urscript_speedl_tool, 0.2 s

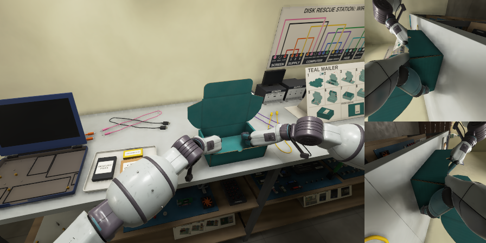R 311 560 642, -10 57 82, -98 9 -18, 3, tips 21 42 154, 30 65 153, 5 65 155. L 86 547 595, -16 55 82, -98 1 -20, 16, tips 16 -41 154, 30 -81 157, 7 -74 151. Base. Camera 586, -1 58 81, 100 2 0

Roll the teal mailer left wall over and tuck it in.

speedl(in_tool([0.000, 0.000, 0.000, 0.00, 0.00, 0.00]), a=5) # right
rq_move(255) # right
set_thumb([0.000, 0.000, 0.000]) # right
set_index([0.000, 0.000, 0.000]) # right
set_middle([0.000, 0.000, 0.000]) # right
speedl(in_tool([-0.038, -0.007, -0.033, 0.21, 0.14, -0.02]), a=5) # left
rq_move(254) # left
set_thumb([0.000, 0.000, 0.000]) # left
set_index([0.000, 0.000, 0.000]) # left
set_middle([0.000, 0.000, 0.000]) # left
set_base([0.000, 0.001, 0.00])
